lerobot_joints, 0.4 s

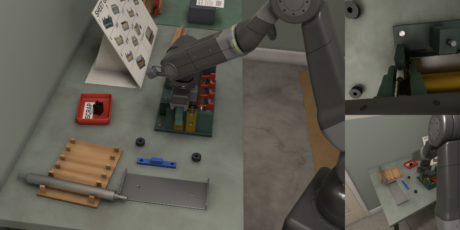R joints -12 40 86 0 53 -18, 566 41 53, 1 0 -100, 49 -87 0, 21. Torso joints 438. Base. Camera 2 912 901, 44 -64 -63, -80 -59 5
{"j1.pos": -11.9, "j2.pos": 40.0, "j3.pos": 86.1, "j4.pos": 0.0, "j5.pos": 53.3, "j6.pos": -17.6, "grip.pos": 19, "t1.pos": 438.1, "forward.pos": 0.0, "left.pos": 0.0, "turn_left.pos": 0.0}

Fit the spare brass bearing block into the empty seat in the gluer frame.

{"j1.pos": -11.9, "j2.pos": 40.1, "j3.pos": 86.1, "j4.pos": 0.0, "j5.pos": 53.3, "j6.pos": -17.6, "grip.pos": 32, "t1.pos": 438.0, "forward.pos": 0.1, "left.pos": 0.1, "turn_left.pos": 0.0}
